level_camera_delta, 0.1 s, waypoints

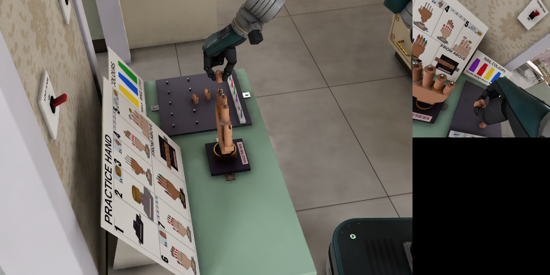R -9 735 991, -1 100 2, -100 -1 7, 1, tips 18 37 124, 16 61 125, 6 45 63, -10 43 56, -22 42 51. Base. Camera 905, -4 69 72, 100 6 0

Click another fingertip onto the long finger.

R501483473500480500499t504528487i504472487m500500500r501499501l501499501 B500500500
